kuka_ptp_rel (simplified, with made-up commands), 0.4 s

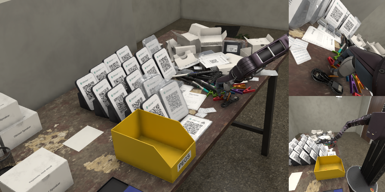R joints 48 66 -84 102 -164 50 -92, 482 -324 785, 7 -2 -100, 95 -31 8, 7, tips 12 25 104, 13 53 105, 5 36 63, -8 34 56, -18 33 50. Torso joints 677. Camera -38 801 1521, 56 -66 -50, -80 -60 -10

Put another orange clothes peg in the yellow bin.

PTP_REL {A1 -5.21, A2 -0.51, A3 6.67, A4 -0.27, A5 0.11, A6 0.47, A7 -2.99}
